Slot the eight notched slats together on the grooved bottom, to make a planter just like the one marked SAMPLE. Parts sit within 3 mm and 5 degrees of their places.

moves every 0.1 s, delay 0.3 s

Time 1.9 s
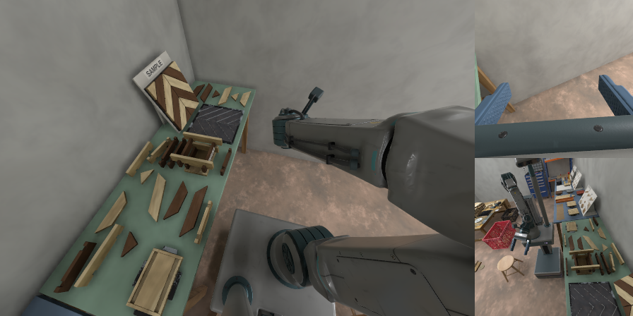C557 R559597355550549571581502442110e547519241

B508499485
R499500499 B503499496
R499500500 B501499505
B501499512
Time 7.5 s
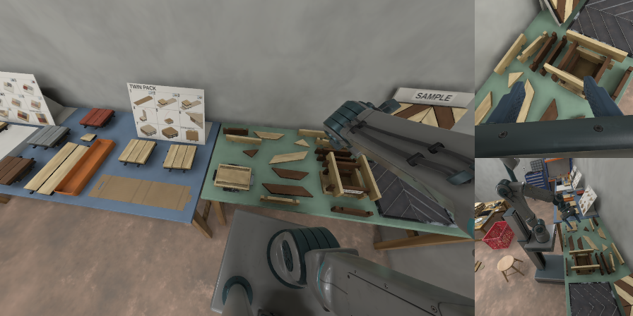C556 R594599325556575535540512409067e549523224

R537501469500517511500
R537501469501516510493
R536502470502515510500
R534504471502515510494
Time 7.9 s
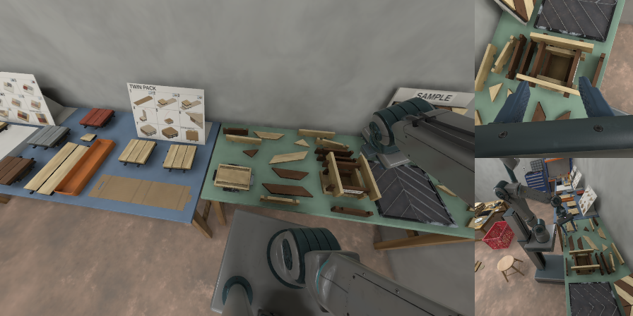C557 R608600314550583523518516403061e550524221

R529509475502513508500e506499505
R524514480502511506494
R518518486502508505500
R512520491501505503494
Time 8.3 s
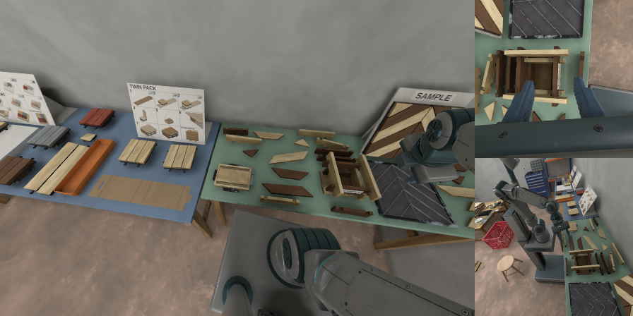C557 R622602302542589516495519402048e551524222

R506518495500503501500
R501513498
R500506500500500500500
R500502500
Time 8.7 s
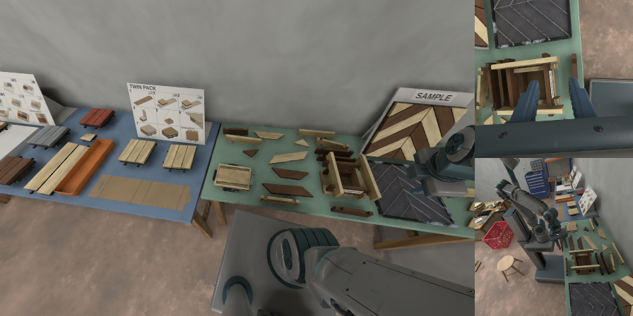C557 R628609298538591514486521403036e553523227

R500500500
hold
hold
R500503500
R500507500e500508499
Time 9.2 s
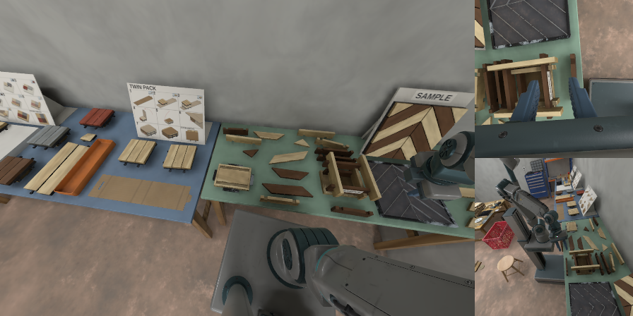C557 R628611298538591514486521403036e553522228

R500513500e500515498
R500518500e500520498
R500522500e500520501
R500526500e500520503
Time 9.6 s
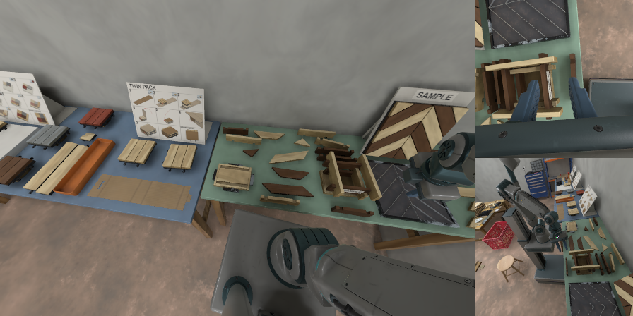C557 R628611298538591514486521403036e553522228

R500526500e500520503
R500523500e500521501
R500521500e500522500
R500520500e500522499
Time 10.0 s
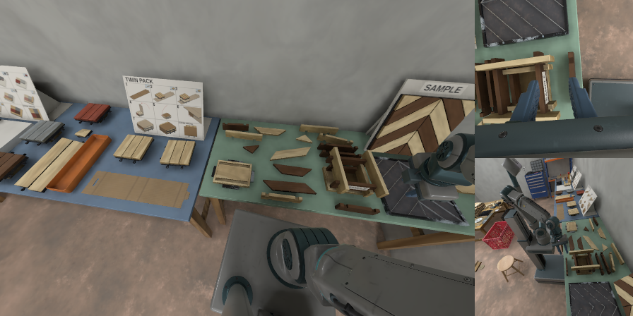C557 R628613298538591514486521403036e553521229

R500521500e500521500
R500520500e500521500
R500521500e500521500
R500520500e500522499
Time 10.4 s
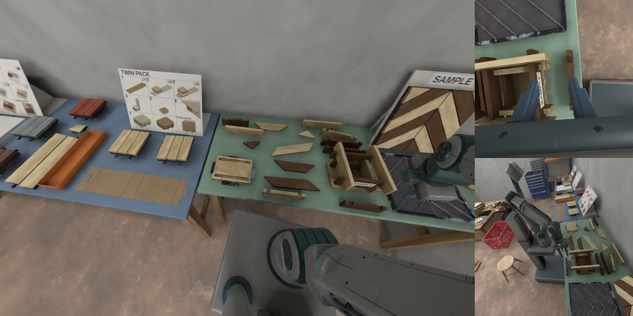C557 R628613298538591514486521403036e553522229

R500521500e500522500
R500522500e500522500
R500522500e500522500
R500521500e500522499
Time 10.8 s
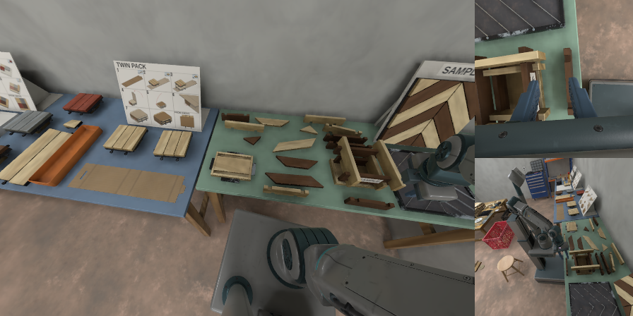C556 R628613298538591514486521403036e553521229

R500521500e500522500
R500521500e500522500
R500522500e500522500
R500522500e500522500
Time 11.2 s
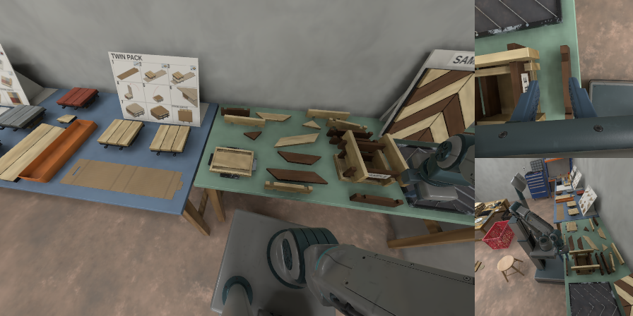C556 R628613298538591514486521403036e553522229

R500521500e500522499
R500517500e500522497
R500512500e500520496
R500507500e500512498
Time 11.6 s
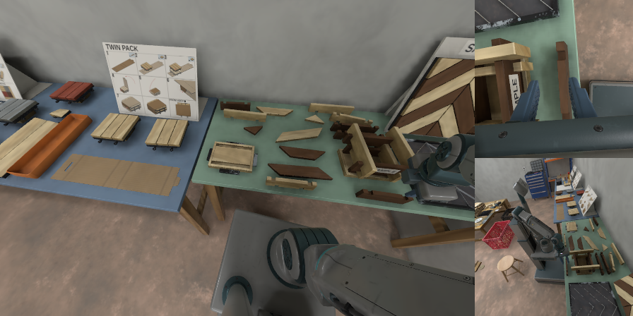C557 R628613298538591514486521403036e553521229

R500503500
hold
hold
hold
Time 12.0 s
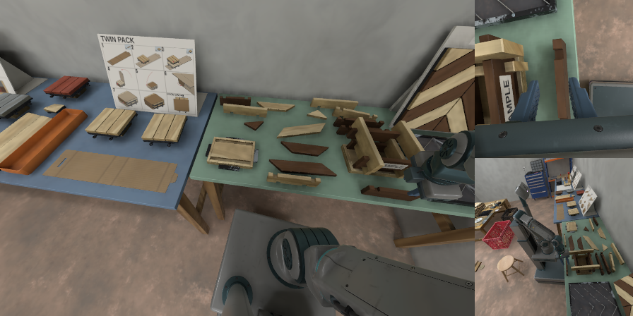C557 R628611298538591514486521403036e553523228

R502504497
R504507494
R505511494
R504515496
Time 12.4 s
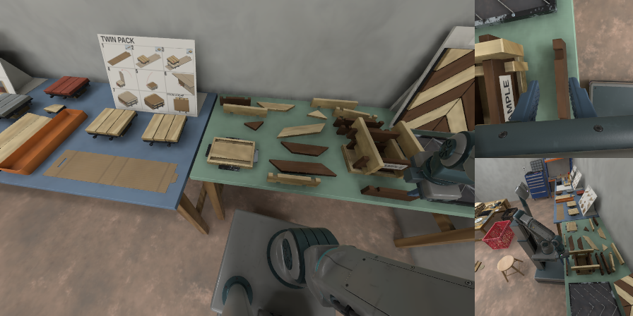C557 R628612297538591514486521403036e553522228

R503519500
R501520502
R501520504
R501518504501500500500
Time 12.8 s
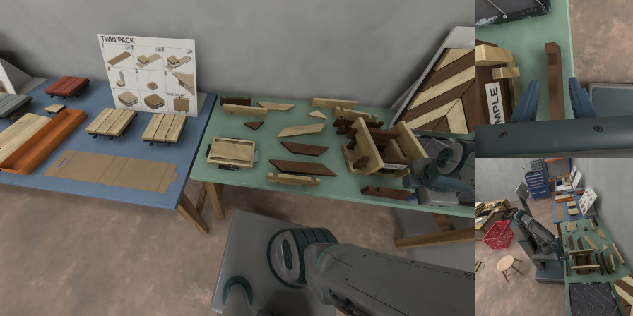C556 R630619296538591514486521403036e554521232

R500514503
R500509502
R500505501
hold
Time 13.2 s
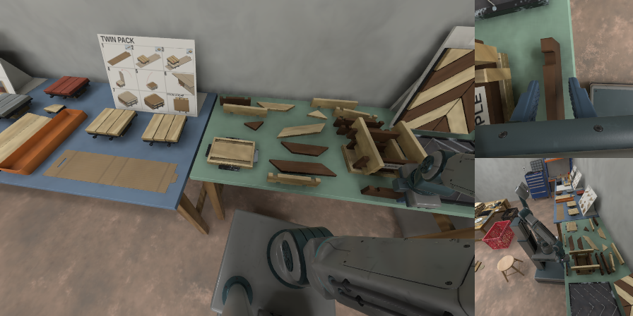C557 R630625297538591514486521403036e555520240

hold
R500500500500500500464
hold
R500501500
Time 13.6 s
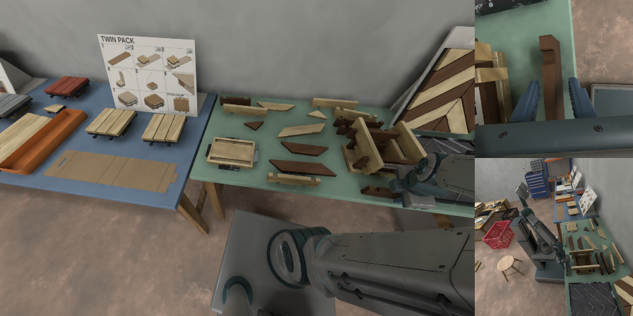C556 R630626297538591515486521403036e555520242

hold
hold
hold
R500495500
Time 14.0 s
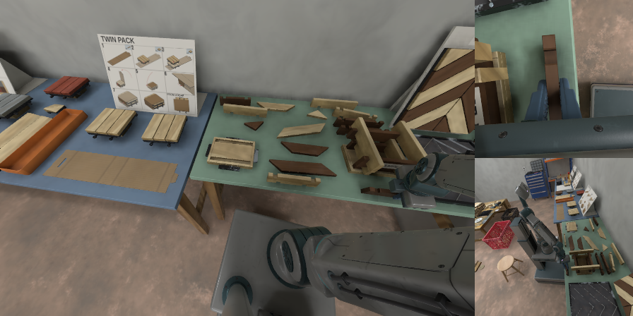C557 R630626298539591515486521403014e555520242

R499488500
R497478499500502500500
R494472498500504500500
R488472497499507500500
R482477496499510501500
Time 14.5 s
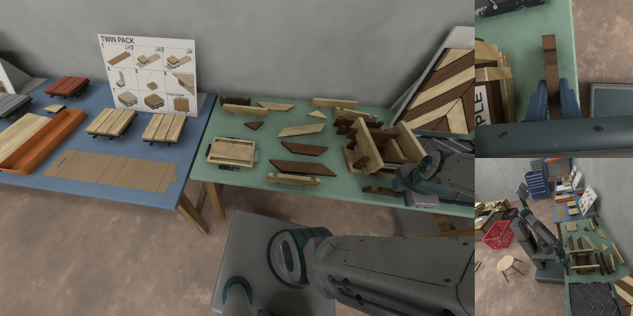C557 R629620297539591514484521404014e554520237

R475485496499514501500
R470493495499516501500
R467498496499518501500
R466500496499519501500
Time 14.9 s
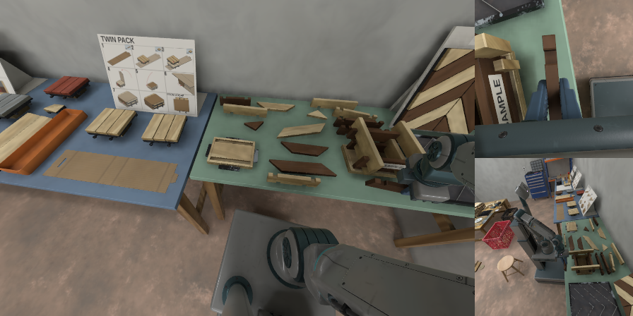C556 R621611296540592506468520407014e550522227

R465500497499520501500
R464501497498520502500
R464501498498520502500
R465501499499520502500
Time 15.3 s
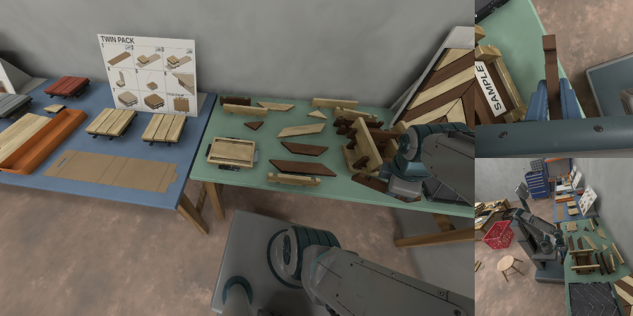C556 R608611294540592496447519417014e545523226

R465501500499520502500
R465501501499520502500
R465501502499520502500
R466501503500520502500
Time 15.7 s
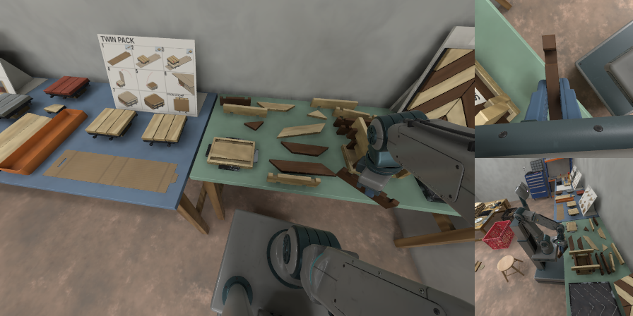C556 R593611293535592483425517436014e543522228

R466501505500520503500
R466501506500520503500
R466501506500520503500
R466501507500520502500
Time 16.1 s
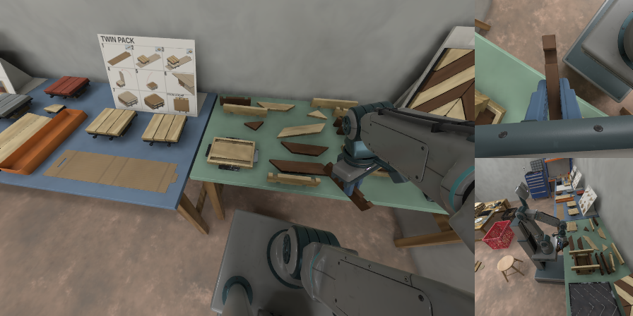C557 R579611294527592473410515460014e542521232

R467500508500520502500
R467500510500520503500
R468501510500520503500
R468501512500520503500
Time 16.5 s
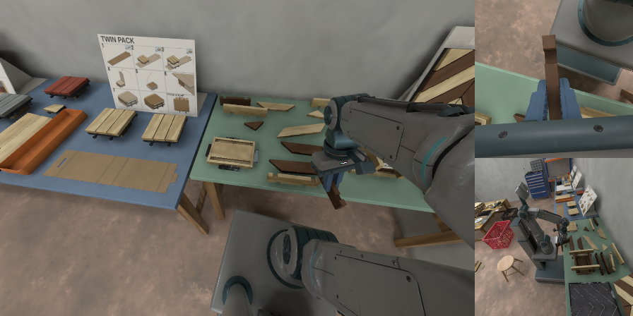C557 R565611296517593466402513487014e542520237

R468500513500520502500
R469500513501520502500
R469500514501520502500
R469500515501520502500
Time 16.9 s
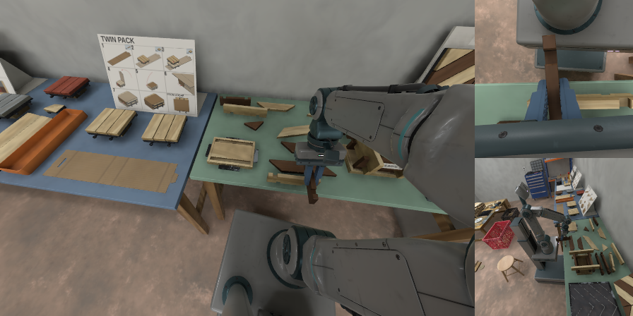C557 R550611301503593463403511520014e543519243

R470500517501520502500
R471500517501520502500
R471500518501520502500
R471500519501519502500
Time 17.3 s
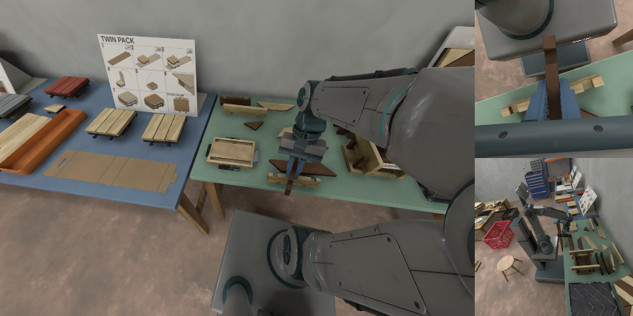C557 R539611307492593465411509544014e543519248

R472500520501519502500
R473500521501520502500
R473500522502520502500
R473499523502520501500
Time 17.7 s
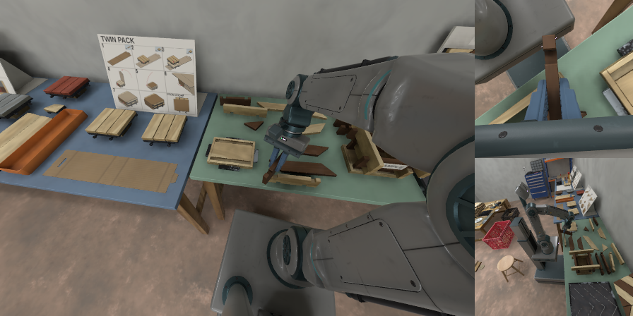C557 R525611316479593470429507570014e543518253

R474499524502520501500
R475500525502520501500
R475500526502520501500
R476499526501520501500
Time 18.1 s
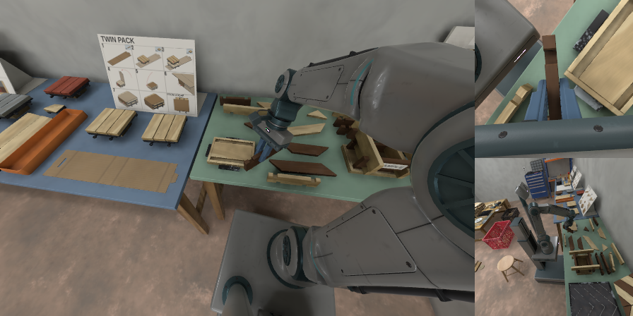C557 R513611325471593480452504588014e543518258

R476499528501520501500
R477499528502519501500
R477500528502519501500
R479500528502519501500
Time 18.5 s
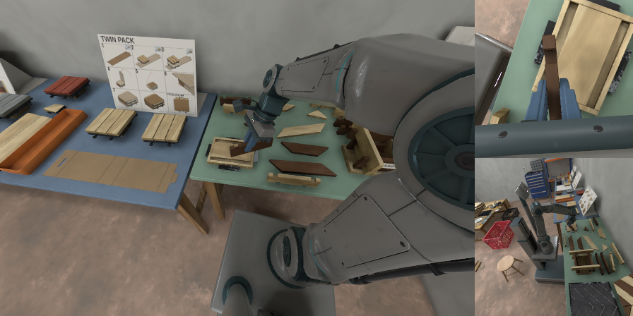C557 R503611337466593490480503598014e543519264

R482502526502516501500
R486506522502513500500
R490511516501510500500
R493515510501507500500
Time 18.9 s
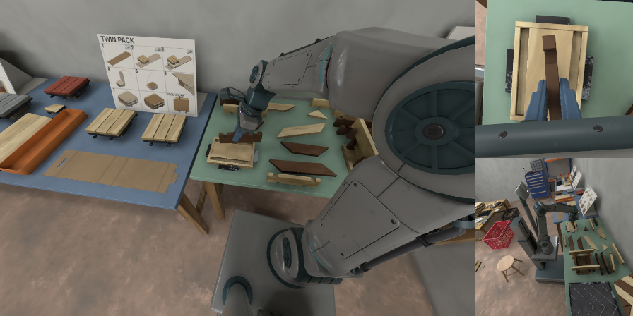C557 R495612348464593501505501600014e542520271

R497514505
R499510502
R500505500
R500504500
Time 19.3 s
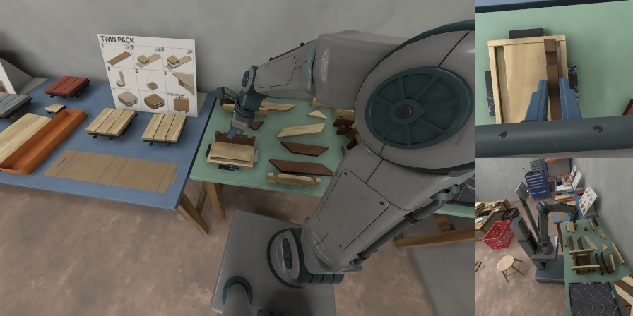C557 R492617351465593505513500599013e542521276

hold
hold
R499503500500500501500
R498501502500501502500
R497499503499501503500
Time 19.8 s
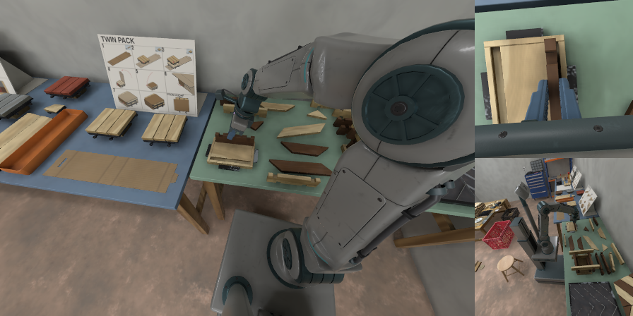C556 R492617352464593505513499599013e542521277

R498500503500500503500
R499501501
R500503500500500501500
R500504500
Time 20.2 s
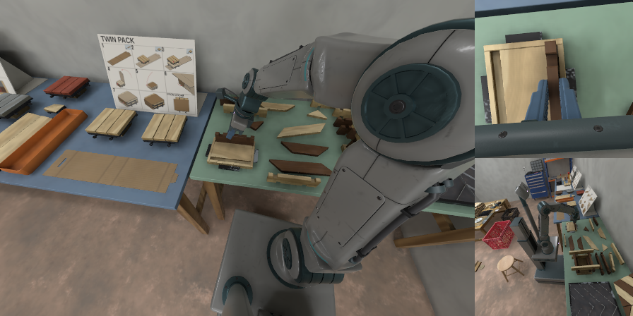C557 R491617352461592505513500599013e542521277

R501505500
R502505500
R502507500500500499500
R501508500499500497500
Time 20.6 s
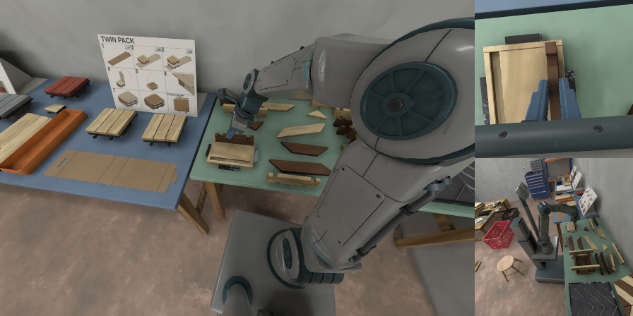C556 R491618353460591505513500599013e542521278

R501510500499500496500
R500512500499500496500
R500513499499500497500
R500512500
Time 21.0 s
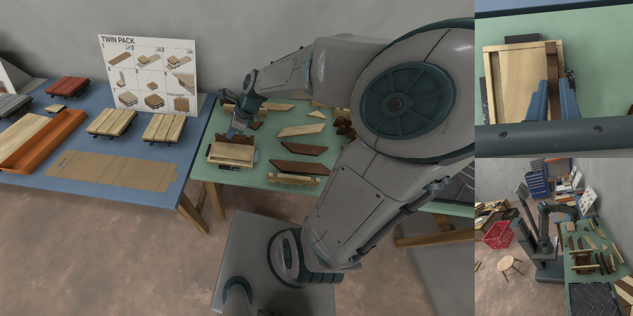C556 R491618353462592505514500599013e542521278

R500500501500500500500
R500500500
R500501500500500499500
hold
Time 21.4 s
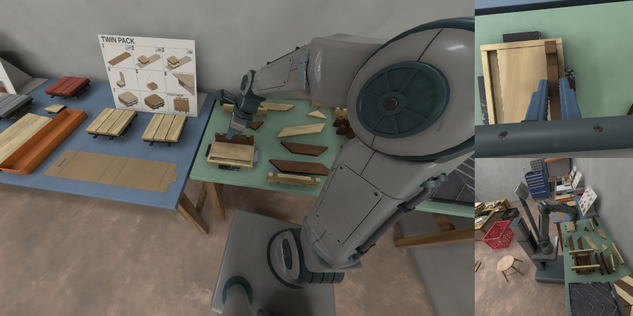C557 R491618353463593505514500599013e542521278

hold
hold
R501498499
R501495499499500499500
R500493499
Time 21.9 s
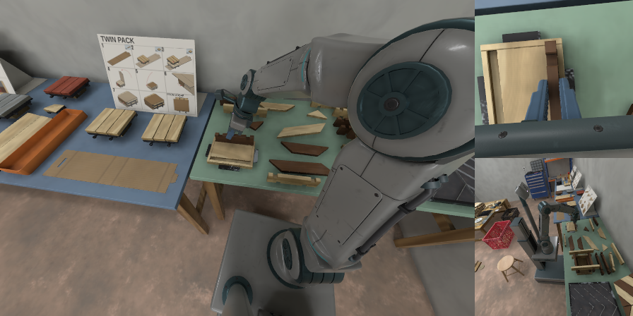C556 R491619353463593505514500599013e542521278

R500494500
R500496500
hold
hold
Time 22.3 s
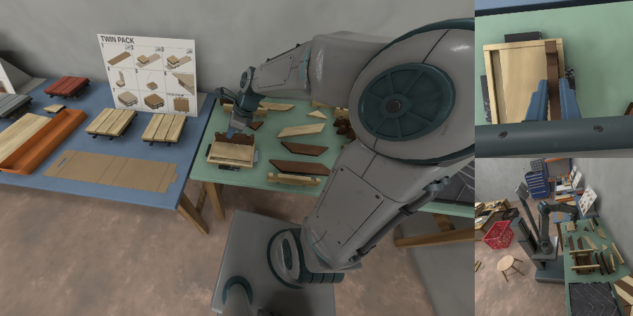C557 R491616353464593504514501599013e542521277

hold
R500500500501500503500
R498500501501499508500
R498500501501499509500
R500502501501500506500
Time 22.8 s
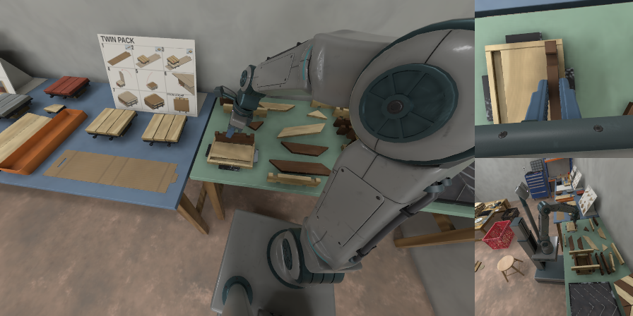C557 R491616353463593505514500599013e542521277

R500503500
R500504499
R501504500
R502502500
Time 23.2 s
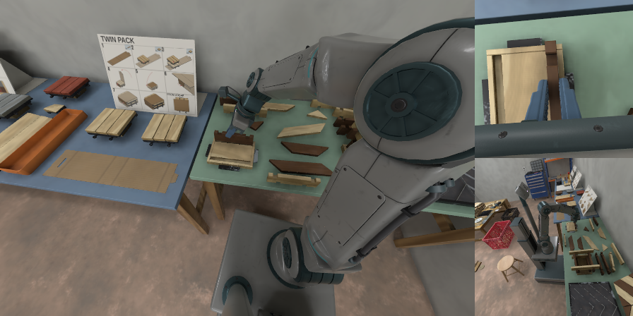C557 R490617353455589506513500599013e543521277

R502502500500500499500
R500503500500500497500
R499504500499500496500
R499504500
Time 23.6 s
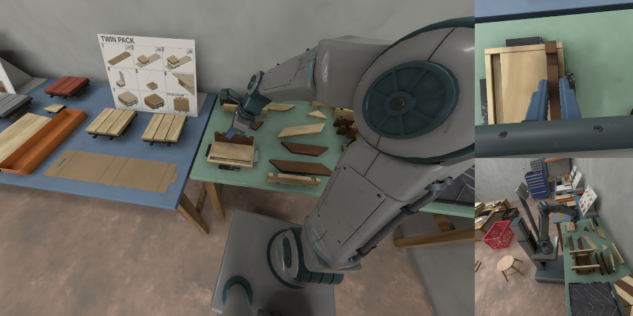C557 R491618353455589505513501599013e543521278

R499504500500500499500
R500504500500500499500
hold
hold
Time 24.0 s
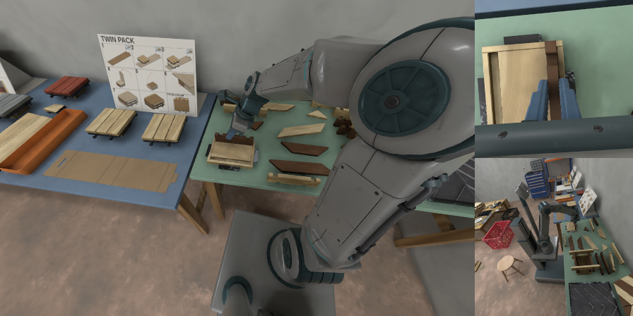C556 R490619353458591505513501599013e542522279

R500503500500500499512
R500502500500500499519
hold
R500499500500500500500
